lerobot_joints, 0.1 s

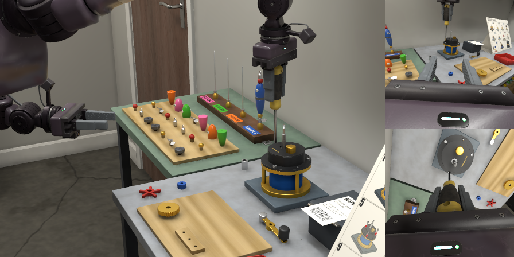R joints 123 54 -134 83 -76 20 22, 517 -412 232, 0 0 -100, -100 -4 0, 33. L joints -28 30 -38 120 -13 11 1, 297 -78 159, 50 -87 1, -87 -50 0, 49. Torso joints 781. Base. Camera -629 -1207 693, 69 63 -36, 67 -75 -4
{"right_j1.pos": 123.0, "right_j2.pos": 54.2, "right_j3.pos": -134.4, "right_j4.pos": 83.3, "right_j5.pos": -75.7, "right_j6.pos": 20.0, "right_j7.pos": 22.2, "right_grip.pos": 30, "left_j1.pos": -27.8, "left_j2.pos": 30.4, "left_j3.pos": -37.7, "left_j4.pos": 120.4, "left_j5.pos": -13.3, "left_j6.pos": 10.8, "left_j7.pos": 1.4, "left_grip.pos": 45, "t1.pos": 781.3, "forward.pos": 0.0, "left.pos": 0.0, "turn_left.pos": 0.0}

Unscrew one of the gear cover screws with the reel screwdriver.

{"right_j1.pos": 125.3, "right_j2.pos": 53.4, "right_j3.pos": -138.4, "right_j4.pos": 84.2, "right_j5.pos": -73.2, "right_j6.pos": 21.7, "right_j7.pos": -4.8, "right_grip.pos": 0, "left_j1.pos": -27.8, "left_j2.pos": 30.4, "left_j3.pos": -37.6, "left_j4.pos": 120.7, "left_j5.pos": -13.3, "left_j6.pos": 10.5, "left_j7.pos": 1.5, "left_grip.pos": 45, "t1.pos": 779.6, "forward.pos": 0.1, "left.pos": 0.0, "turn_left.pos": 0.0}
